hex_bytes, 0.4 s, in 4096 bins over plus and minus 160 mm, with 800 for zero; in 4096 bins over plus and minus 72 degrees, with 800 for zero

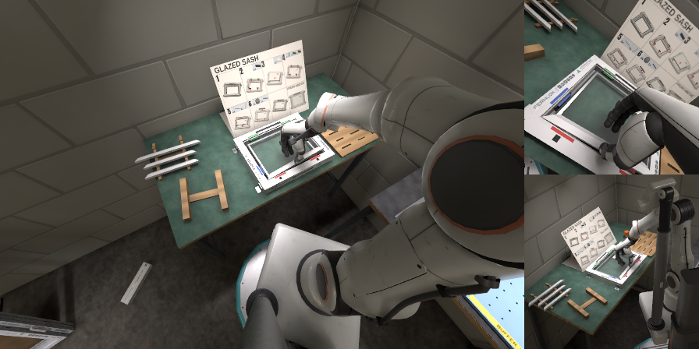R 125 636 441, 10 98 -19, -48 21 85, 32, tips 21 39 177, 33 93 178, 9 93 178, -14 57 94, -30 56 84. Base. Camera 698, 0 87 49, 100 0 0

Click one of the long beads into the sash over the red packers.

7FE72E7167A2800803C50800800800800800800800800800800800800800800800800800800
